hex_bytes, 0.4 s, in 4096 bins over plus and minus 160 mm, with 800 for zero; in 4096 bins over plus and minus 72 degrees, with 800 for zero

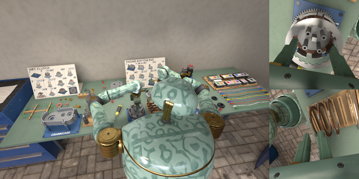R 182 679 657, -10 95 -29, 1 29 96, 16. L 9 749 648, 1 100 1, 17 0 -99, 65. Base. Camera 865, 0 67 75, 100 1 0

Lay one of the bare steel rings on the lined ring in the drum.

71972F89D658749707DB87F47F78647F67FD80B4A5800800800
